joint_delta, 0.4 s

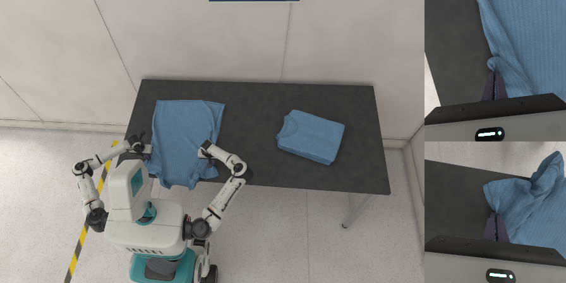R joints 103 34 -123 90 -85 61 -127, 539 -204 815, 14 0 -99, 0 100 0, 4. L joints 82 39 -90 89 -102 80 51, 544 198 823, 15 -1 -99, 0 -100 1, 4. Torso joints 315. Base. Camera -325 -461 2553, 50 14 -86, 11 -99 -9

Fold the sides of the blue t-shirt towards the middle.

R498499498499499499500501 L546477528497537557511499 B500500500
